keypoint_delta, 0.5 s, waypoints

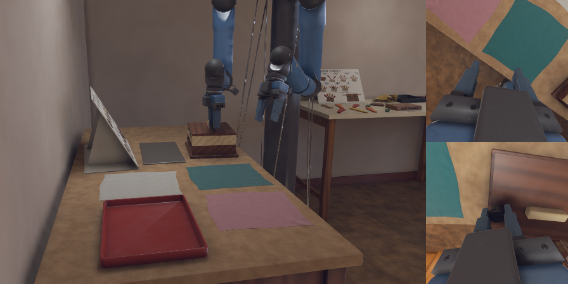R 9 325 1608, 1 100 0, -44 1 90, 28. L 186 251 1371, -24 90 -37, -61 15 77, 64. Base. Camera 460, 0 24 97, 100 -1 0

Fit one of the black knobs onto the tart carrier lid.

R500504500487500525512499474 L500500500 B500500500
